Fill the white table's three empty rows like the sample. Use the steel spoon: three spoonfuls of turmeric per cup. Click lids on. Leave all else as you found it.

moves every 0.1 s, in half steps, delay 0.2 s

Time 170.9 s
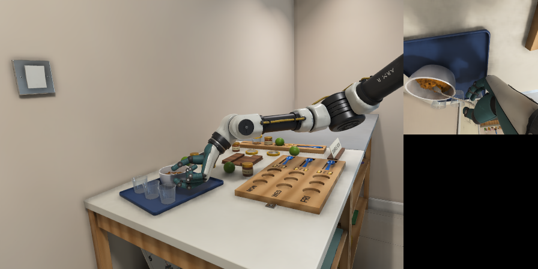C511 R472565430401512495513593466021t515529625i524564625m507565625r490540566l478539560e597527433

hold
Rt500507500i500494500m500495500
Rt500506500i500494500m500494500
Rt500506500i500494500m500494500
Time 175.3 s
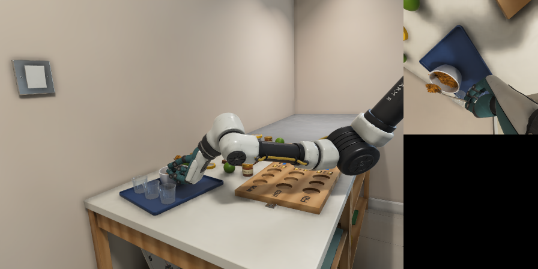C511 R470560429412504546503600497000t515542624i524554626m506554625r490543556l478541551e586548403

R503496497508500500500
hold
hold
hold
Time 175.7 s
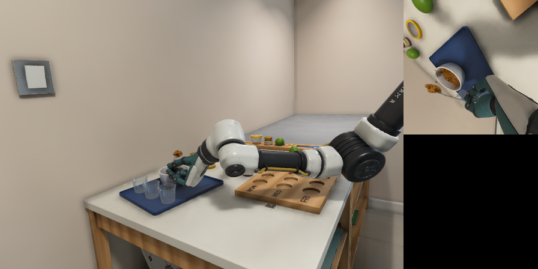C511 R469559428412499547504599509000t515542624i524554626m506554625r490543556l478541551e585551398

hold
R527492495
R555490491499500501500
R574488482497500503500
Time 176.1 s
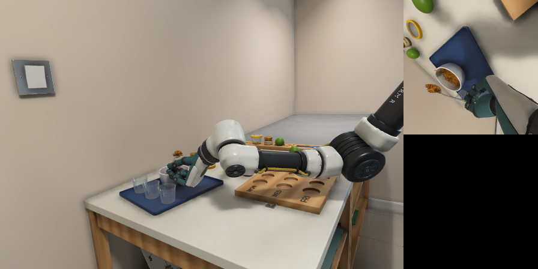C511 R470559428412499547504599509000t515542624i524554626m506554625r490543556l478541551e585551398

R574488470
R559492451499500504500
R537500434496500504500
R507504425
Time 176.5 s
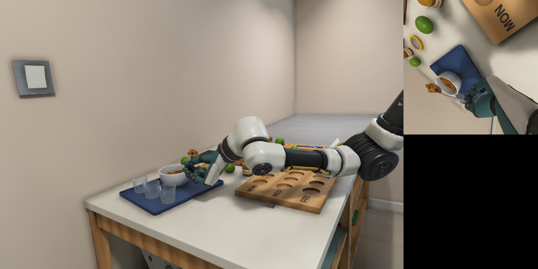C511 R484558424412499547503600508000t515542624i524554626m506554625r490543556l478541551e597553403

R482508423497500503500
R461510428
R451512432499500504500
R445510438
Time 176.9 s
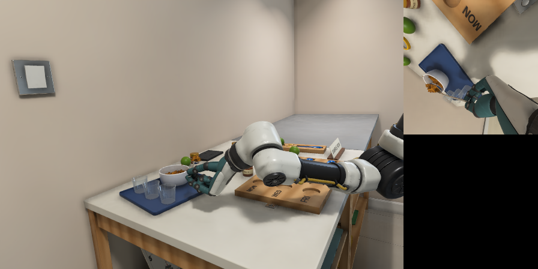C511 R484560409412498547500600505000t515542624i524554626m506554625r490543556l478541551e599558390

R441512443
R439510449499500501500
R442508454496500502500
R459496468483500503500
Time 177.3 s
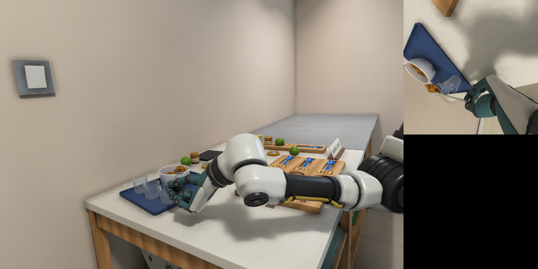C511 R472563397412497547499600505000t515542624i524554626m506554625r490543556l478541551e589558374

R478484482469498504500
R494474495462498506500
R500470500459498506500
R503468506458500504500
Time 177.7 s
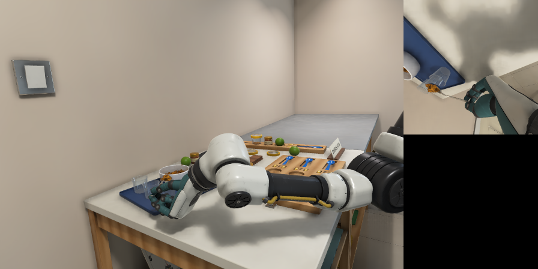C511 R464562391412502547496599490000t515542624i524554626m506554625r490543556l478541551e581554368

R503466508458500504500
R502464510461500504500
R503462511459500506500
R505462513459500506500
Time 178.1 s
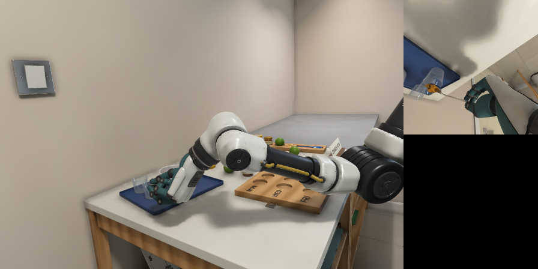C511 R464557393412512545493592462000t515542624i524554626m506554625r490543556l478541551e580553376

R505466515459500506500
R505468521459498506500t500511496i498493497m500496498
R505468524458498504500
R507472525458500504500
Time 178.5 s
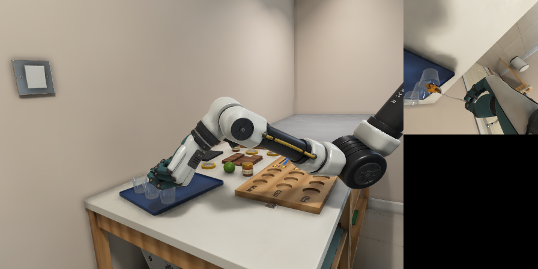C511 R464551396411521541489577437000t515542624i524554626m506554625r490543556l478541551e580551389

R505472527459500506500
R505474530459500506500
R505474530462498506500
R506468522472498504500
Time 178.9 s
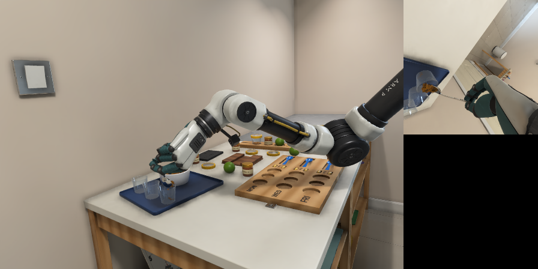C511 R465546401410528534486555418000t514542624i523553625m507555625r490543556l478541551e583544408

R505460515485498502500
R504456523499490501500
R504460542507480501500
R511474565511472500500
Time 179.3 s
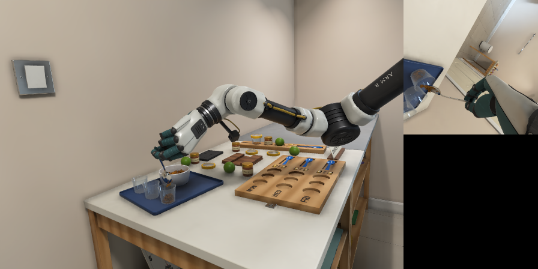C511 R466540406409532527487539409000t514542624i523553625m507555625r490543556l478541551e587535422

R516486577511468500500
R517498584510466501500
R519506586510466501500
R520518573510468501500
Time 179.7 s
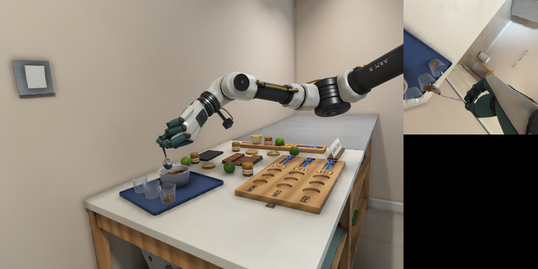C511 R467536419405530511504546412000t514542624i523553625m507555625r490543556l478541551e590517437

R516528550510474501500
R511540524509484503500
R507546504509492503500
R505546494511498502500
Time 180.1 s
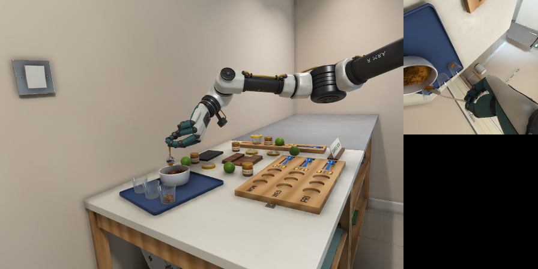C511 R470541432404529494521552417000t514542624i523553625m507555625r490543556l478541551e590507441

R505544488516500504500
R505546488519502506500
R505546488523500508500
R505546491529500507500t502511496m499494497
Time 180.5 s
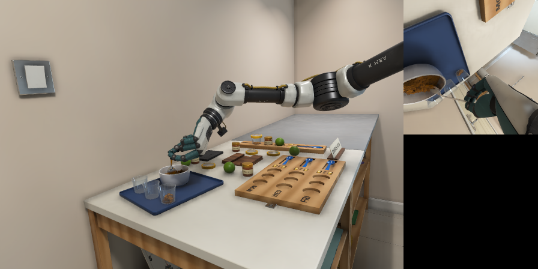C511 R471551431404527495521560423000t514542624i523553625m507555625r490543556l478541551e590513439

R504542493534500510500
R501536501537502513500
R499532513539502511500
R496524516539500511500
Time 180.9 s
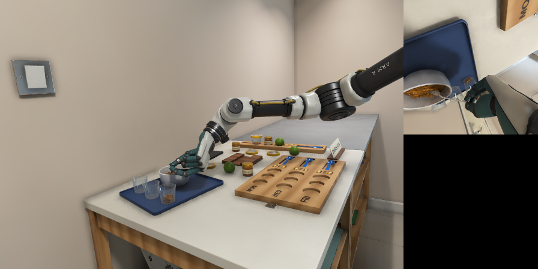C511 R471561431402520501516578440000t514542624i523553625m507555625r490543556l478541551e593522435

R499518507539500511500
R503510494540500513500
R505498486540502513500
R505490483540502513500
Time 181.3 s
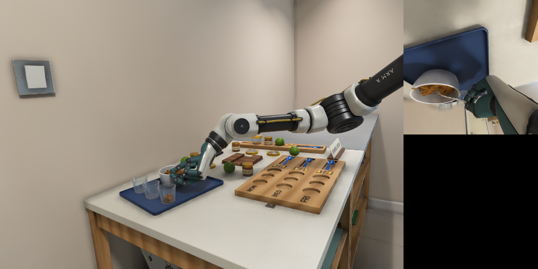C511 R471565433401513504510591460000t515541624i523553625m506554625r490543556l478541551e595528432

R506488484540500513500
R507490487540500513500
R504492490537500513500
R503494491530500512500
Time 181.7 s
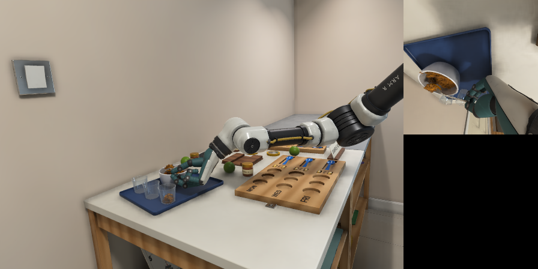C511 R472564430400503507502599487000t515541624i523553625m506554625r490543556l478541551e598537426

hold
R503496497506502503500t501512496i499494498m499496498
hold
hold
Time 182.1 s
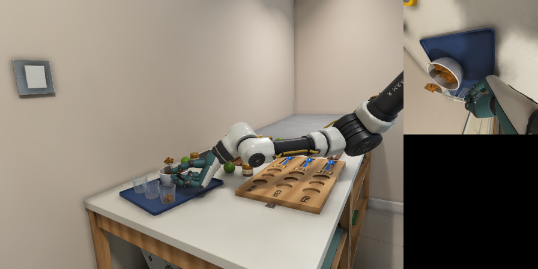C511 R472564429400496506496600504000t515541624i523553625m506554625r490543556l478541551e599542421

hold
hold
R501472484
R500448470501504499500
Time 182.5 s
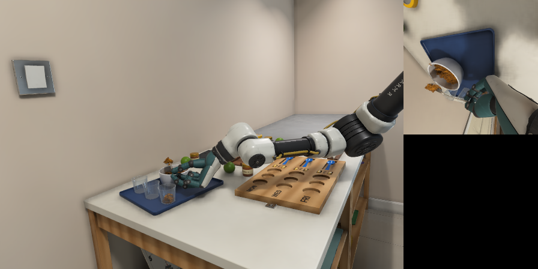C511 R472564429400496507496600504000t515542624i524554626m506554625r490543556l478541551e599542420

R498434455503506500500
R499440442500508500500
R497452429500510500500
R497468424501510499500
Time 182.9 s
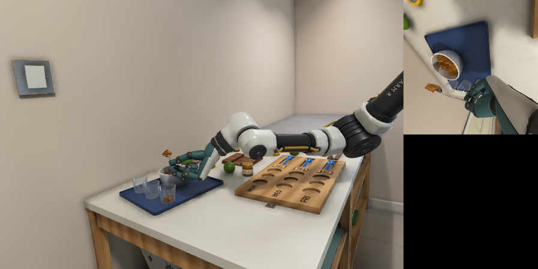C511 R472554423401496510497600505000t515542624i524554626m506554625r490543556l478541551e598543419

R497490418503510500500
R498510417503510500500
R500530421500510500500
R502542431500510500500
